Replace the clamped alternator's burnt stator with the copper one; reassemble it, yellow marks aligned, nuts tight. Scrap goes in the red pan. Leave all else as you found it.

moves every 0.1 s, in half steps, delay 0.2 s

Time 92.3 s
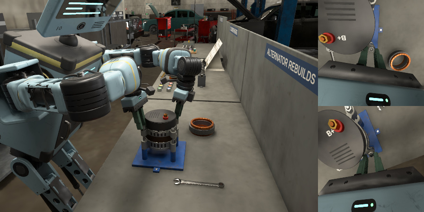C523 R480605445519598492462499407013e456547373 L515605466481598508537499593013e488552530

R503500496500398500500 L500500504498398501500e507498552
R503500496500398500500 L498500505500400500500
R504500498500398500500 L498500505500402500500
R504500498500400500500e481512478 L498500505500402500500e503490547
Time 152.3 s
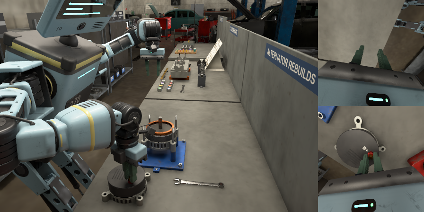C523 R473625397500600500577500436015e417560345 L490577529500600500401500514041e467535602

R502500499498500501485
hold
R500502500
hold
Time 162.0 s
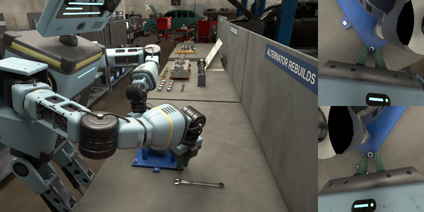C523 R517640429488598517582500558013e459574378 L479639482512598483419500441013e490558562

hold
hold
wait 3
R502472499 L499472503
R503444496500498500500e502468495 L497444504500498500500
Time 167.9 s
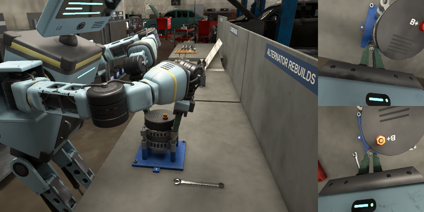C523 R511606439480598506530500595012e464557385 L485605472520598493470500405012e487535550

R497502495500600500500 L504500505500600500500
R496502495500598500500 L506500504502596499500
R496502495500598500500e475498463 L506500504502596499500
R496502497500596500500 L507500501502596499500e502520519
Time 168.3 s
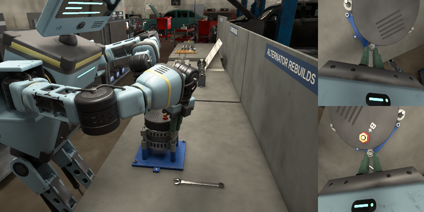C523 R510606438490598518587500549012e459558376 L485605473510598482413499451012e488541559

R495502498500596500500 L507500501502596499500
R496502500500596500500 L507500501501596497500e507546501
R496502500500582500500 L507500501499582498500e508558494
R499502498500544500500 L505500502500544500500
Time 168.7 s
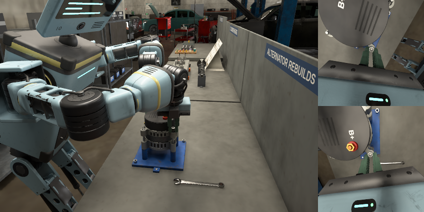C523 R509606438506598520596500472012e455556370 L486605473494598480404500528012e489548562

R502502499500498500510 L503500501500498500510
R504502500500450500507 L501500502501448497507
R507500501500416500500 L499498503501414497500
R507500501500402500500e521502525 L496498500500402500500
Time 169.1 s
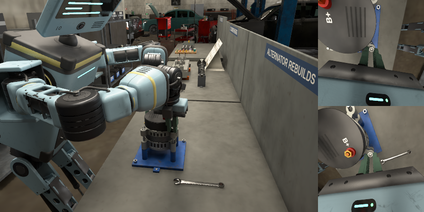C523 R509606438505598520597500477012e454556370 L486605473495598480403500523019e489552562

R506500504500400500500 L495500498498402501500
R504500505500398500500 L495500498498400501500e499478480
R504500503500400500500 L496500497500400500500
R504498503500400500500 L496500495500400500500e500476462
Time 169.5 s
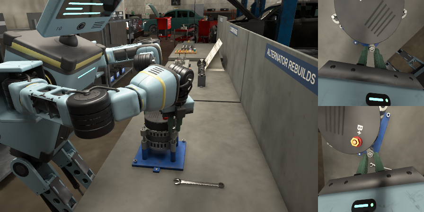C523 R510606438490598518588500548019e459557376 L485605473510598482412500452019e489547560

R504500503500398500500 L496502495500398500500
R503500505499396498500e520492537 L498500496500396500500
R501502506499396498500 L499500494498394501500
R502498504500420500500 L498498496498420501500e497488462
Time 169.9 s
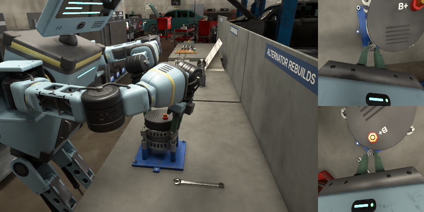C523 R511606439480598504521500598019e464557384 L485605472520598496479500402019e489543551

R501500502500462500481 L499500498500464500481
R499500498500520500500 L501500502500520500500
R498500496500572500500e489500477 L502500504500572500500
R497500495500598500500 L502500504500598500500
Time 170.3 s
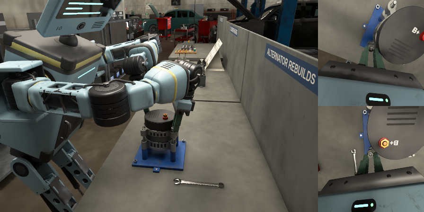C523 R511606440479598500502500600014e466557387 L485605472521598500497500400012e489542547

R497500495500604500500 L503500505500604500500e500514547
R496500495500604500500 L504500505500604500500
R496500497500602500500e474498461 L504500505500600500500
R496500497500598500500 L504500505500598500500
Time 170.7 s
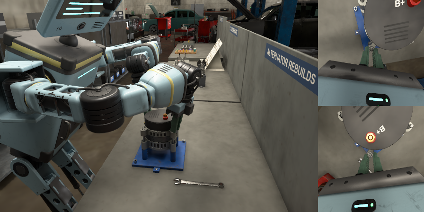C523 R511606439485598514570500571014e461558379 L485605472514598485430500429012e489545557

R495500498502598499500 L506500504502598499500
R496502500502598499500e476494469 L506502504502598499500e502516513
R496502500500598500500 L507502501500598500500
R496502500501594502500 L507502501500594500500
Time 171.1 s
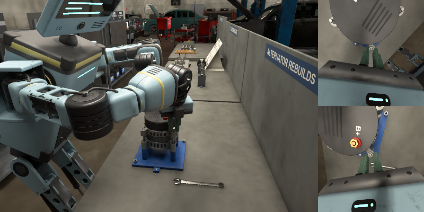C523 R510606438499598521600500505014e456557372 L486605473501598479400500494012e489550562

R498502501501560502500 L505502502499562498500
R500500500500518500510 L504500503499518498510
R503500501500468500505e504498505 L502500504502466499507e498486505
R504500500500426500500 L499500503502424499500
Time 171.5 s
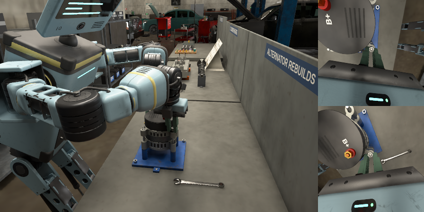C523 R509606438508598519593500462015e454556370 L486605473492598480408500538014e489553561

R504500500500406500500 L496500500500406500500
R504500500500400500500e523504529 L495500498500402500500
R505500502498400501500 L496500497500400500500
R506500504500402500500 L496500497500400500500e499474476
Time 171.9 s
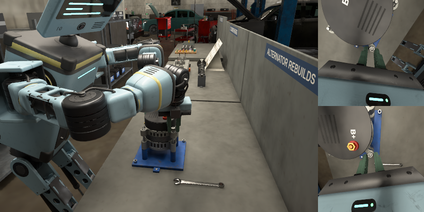C523 R510606438495598520597500524019e457557373 L486605473505598480403500476019e489549561

R504502503500402500500 L496500497500402500500
R502500504500400500500e523496538 L496500497500400500500
R503500505500396500500 L496500495500396500500
R503498505499394498500 L499500494499394498500
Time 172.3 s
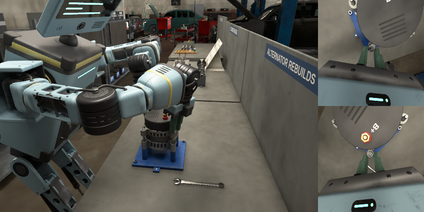C523 R511606439482598511555500583019e463557382 L485605472517598489445500417019e489544555

R500500504499406498500e515494531 L500500496499406498500e500486458
R499500503500446500500 L499500498498444501500
R500500500500496500481 L500500500498496501481
R501502497500552500500 L503500501500552500500
